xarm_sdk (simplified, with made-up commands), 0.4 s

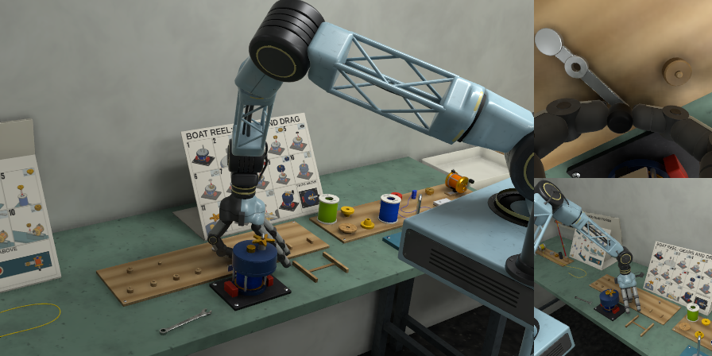R 725 125 17, 0 0 -100, -66 -75 0, 17, tips 0 -24 157, 30 118 162, 0 16 159, -30 119 162. Base. Camera -475 1153 926, 68 -62 -40, -65 -75 7
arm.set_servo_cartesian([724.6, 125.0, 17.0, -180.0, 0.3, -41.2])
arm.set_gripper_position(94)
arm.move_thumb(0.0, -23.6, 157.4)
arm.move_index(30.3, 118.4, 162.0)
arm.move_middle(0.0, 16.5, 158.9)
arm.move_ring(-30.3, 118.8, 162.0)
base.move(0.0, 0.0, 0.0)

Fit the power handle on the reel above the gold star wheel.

arm.set_servo_cartesian([721.0, 124.0, 79.5, -179.9, 0.2, -38.9])
arm.set_gripper_position(10)
arm.move_thumb(0.0, -16.1, 154.4)
arm.move_index(30.3, 105.8, 170.3)
arm.move_middle(0.0, 5.7, 154.0)
arm.move_ring(-30.3, 106.2, 170.4)
base.move(-0.1, 0.0, 0.0)
